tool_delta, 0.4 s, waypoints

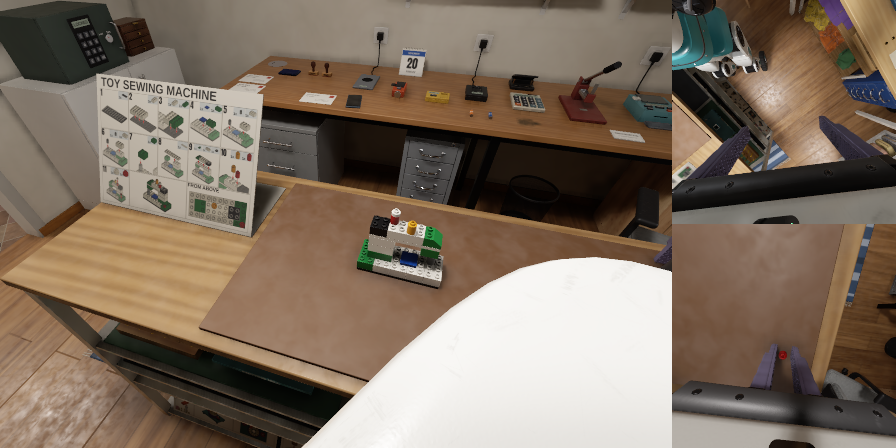R 653 485 402, 1 100 0, 30 0 96, 25. L -454 96 -147, 0 100 0, -73 0 -68, 128. Base. Head -43 43. Camera 1371, 0 68 73, 100 0 0

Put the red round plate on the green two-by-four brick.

R500500501500501501494 L500500500 B500500500
